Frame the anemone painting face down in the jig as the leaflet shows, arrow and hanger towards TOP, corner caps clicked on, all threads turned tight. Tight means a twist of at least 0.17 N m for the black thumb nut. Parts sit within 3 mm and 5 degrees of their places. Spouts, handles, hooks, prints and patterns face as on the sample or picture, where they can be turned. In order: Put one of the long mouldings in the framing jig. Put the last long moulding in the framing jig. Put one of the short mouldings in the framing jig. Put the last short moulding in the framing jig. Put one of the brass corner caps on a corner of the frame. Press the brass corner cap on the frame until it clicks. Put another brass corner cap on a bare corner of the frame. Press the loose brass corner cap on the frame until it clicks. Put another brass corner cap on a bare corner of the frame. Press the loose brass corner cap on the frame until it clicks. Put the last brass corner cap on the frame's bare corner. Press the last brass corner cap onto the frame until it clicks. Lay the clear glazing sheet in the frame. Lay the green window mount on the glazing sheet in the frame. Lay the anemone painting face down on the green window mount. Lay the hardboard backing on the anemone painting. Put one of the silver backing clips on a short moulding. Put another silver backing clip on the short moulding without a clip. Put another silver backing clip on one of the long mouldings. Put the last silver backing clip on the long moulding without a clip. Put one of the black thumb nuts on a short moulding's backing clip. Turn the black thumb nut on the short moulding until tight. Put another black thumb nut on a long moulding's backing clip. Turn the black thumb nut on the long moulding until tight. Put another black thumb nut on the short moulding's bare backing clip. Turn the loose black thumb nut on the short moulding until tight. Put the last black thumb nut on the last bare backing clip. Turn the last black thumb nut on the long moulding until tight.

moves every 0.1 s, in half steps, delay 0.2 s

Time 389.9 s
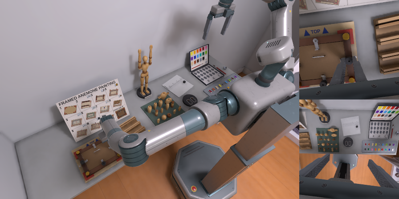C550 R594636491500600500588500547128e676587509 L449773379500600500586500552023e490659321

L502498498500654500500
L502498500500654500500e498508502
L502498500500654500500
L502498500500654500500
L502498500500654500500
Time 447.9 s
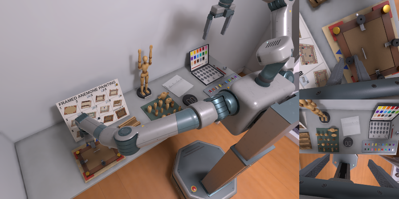C550 R594636491500600500588500547128e676587509 L416773380500600500547500412034e482673337

L504496498500346500500
L502496498500346500500
L502496500500346500500
L502496500500346500500
L502496500500346500500
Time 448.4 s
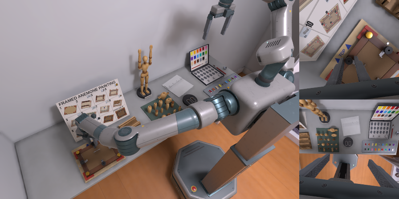C550 R594636491500600500588500547128e676587509 L416773380500600500600500495034e482672336

L502498498500346500500
L502498498500346500500
L502498498500346500500
L504496500500346500500
L504496500500346500500
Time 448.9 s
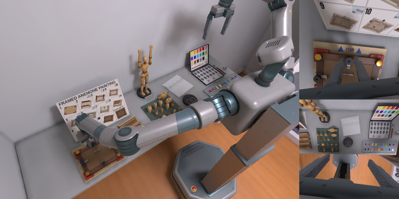C550 R594636491500600500588500547128e676587509 L416773380500600500555500583034e482673336

L504496500500348500500
L502496498500348500500
L502498498500346500500
L502498498500346500500
L502498500500346500500
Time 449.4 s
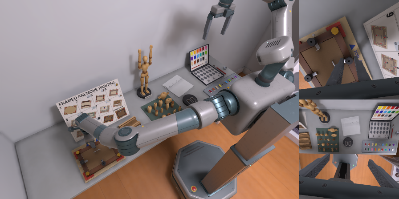C550 R594636491500600500588500547128e676587509 L416773380500600500457500590034e482673336

L502496500500346500500
L502496500500346500500
L502496500500354500500
L504498498500392500500
hold
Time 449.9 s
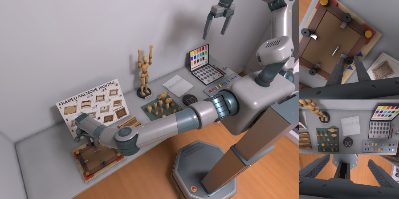C550 R594636491500600500588500547128e676587509 L416773380500600500400500509034e482673337

L504498498500474502500
L502496500500492502466
hold
hold
hold
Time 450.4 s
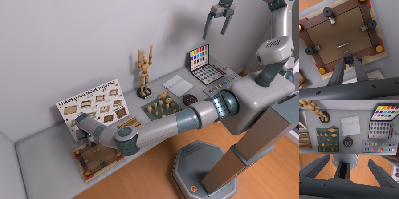C550 R594636491500600500588500547128e676587509 L416773380500600500407500462024e482673336

L502496500500508500500
L502496500500546500500
L502496500500590500500
L502496500500626500500e498498506
L502496498502644500500
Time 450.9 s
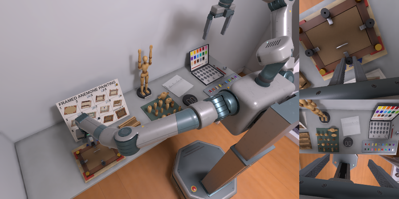C550 R594636491500600500588500547128e676587509 L416773380500600500404500473024e482673337

L502496500502650500500
L502496500500652500500
L502496500500654500500
L502496500500654500500
L502496500502654500500
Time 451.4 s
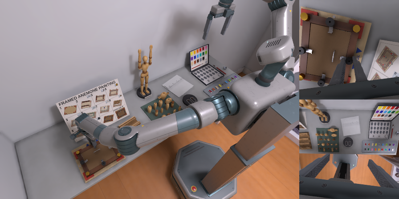C550 R594636491500600500588500547128e676587509 L416773380500600500422500563024e482672337

L502496500502654500500
L502496500500654500500
L502496500500654500500
L502496500500654500500
L502496500500654500500
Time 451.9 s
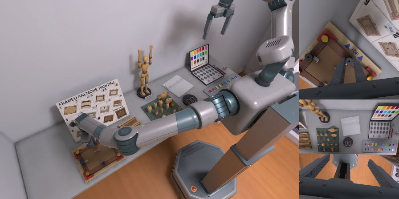C550 R594636491500600500588500547128e676587509 L416773380500600500515500599024e482672337

L502496498500654500500
L502496498500654500500
L502496498502654500500
L502496498502654500500
L502496500500654500500
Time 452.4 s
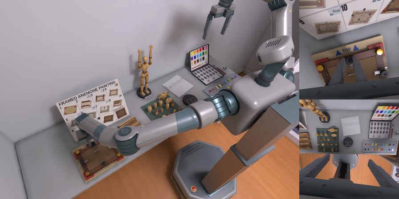C550 R594636491500600500588500547128e676587509 L416773380500600500593500538024e482673337

L504496500500654500500
L504496500500654500500
L504496500500654500500
L502496500500654500500
L502496500500654500500
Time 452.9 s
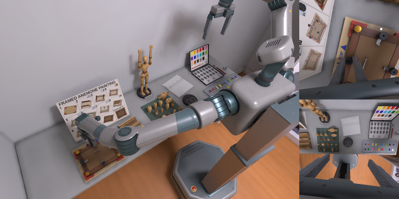C550 R594636491500600500588500547128e676587509 L416773380500600500580500440024e482673337

L502496498500654500500
L502496498502646500500
L502496498502608500500
hold
L502496500500528500500
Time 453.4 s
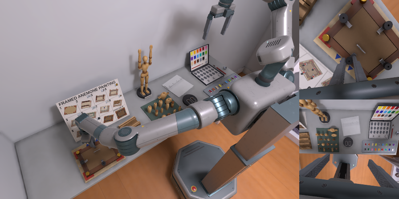C550 R594636491500600500588500547128e676587509 L416774380500600500491500400024e482673337

hold
hold
hold
L502496500500500502510
L502496500500500502509
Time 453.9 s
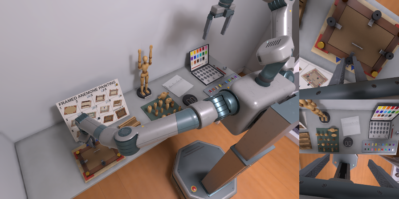C550 R594636491500600500588500547128e676587509 L416774380501600500472500404024e482673337

hold
hold
L504498498500492500500
L504498498500456500500
L504498498500412500500
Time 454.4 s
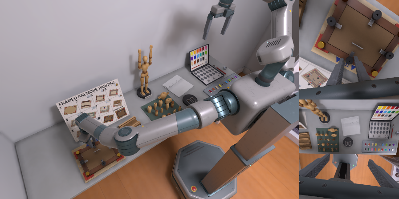C550 R594636491500600500588500547128e676587509 L416773380500600500472500404033e482673337

L502496498500378500500
L502496498500362500500
L502496500500356500500
L502496500500354500500
L502498500500354502500
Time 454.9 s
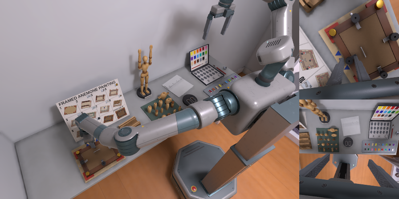C550 R594636491500600500588500547128e676587509 L416773380500600500535500406033e482673337

L504498498500354502500
L504498498500354500500
L502496498500354500500
L502496500500354500500
L502496500500354500500
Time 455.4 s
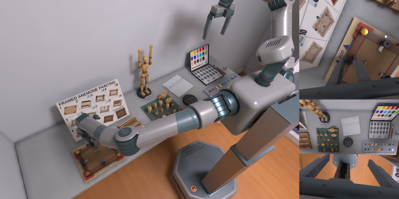C550 R594636491500600500588500547128e676587509 L416773380500600500597500477033e482673336

L504496500500352500500
L504496498500352500500
L502496498500352500500
L502498498500354500500
L502498500500354500500
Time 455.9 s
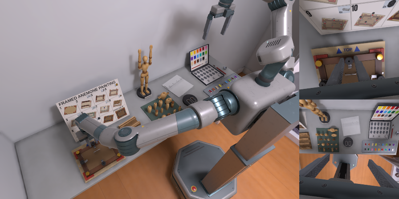C550 R594636491500600500588500547128e676587509 L416773380500600500573500569033e482673337

L502498500500354500500
L502496500500354500500
L502496498500354500500
L504496498500352500500
L504498498500352500500
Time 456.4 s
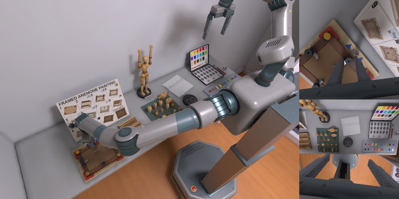C550 R594636491500600500588500547128e676587509 L416773380500600500483500599033e482673337

L504498498500352500500
L502498500500354500500
L502496500500354500500
L502496500500362500500
L502496498500398502500
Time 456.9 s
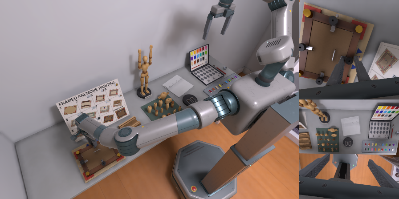C550 R594636491500600500588500547128e676587509 L416774380500600500408500540033e482673336

L502496498500440502500
hold
L502496500500490500467
hold
hold
